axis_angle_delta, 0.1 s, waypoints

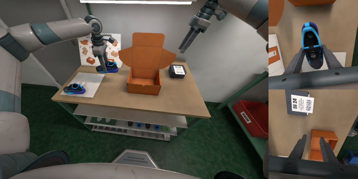R 737 -240 280, -3 26 -97, -100 4 4, 44. L 664 267 160, 5 1 -100, -100 -6 -6, 58. Base. Head 6 49. Camera 135 8 545, 65 6 -75, 10 -100 0

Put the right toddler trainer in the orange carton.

right position: 0.0 0.0 0.0; rotation: -0.16 -0.25 0.95 0.9; gripper: 4.3
left position: -0.4 -6.8 0.2; rotation: -0.22 -0.54 -0.82 1.8; gripper: 4.8
base: 0.0 0.0 0.0
head: 0.3 0.0
